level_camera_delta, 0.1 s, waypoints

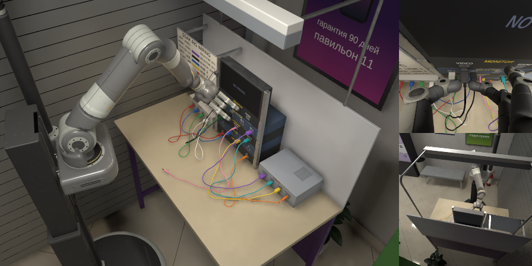R 97 1059 1329, 58 77 27, 50 -7 -87, 12, tips 0 -20 158, 30 94 177, 0 16 161, -30 95 176. Camera 1338, 0 69 73, 100 0 0

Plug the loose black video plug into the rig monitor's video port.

R505500504500500499488t500504497i500501500m500493496r500500500
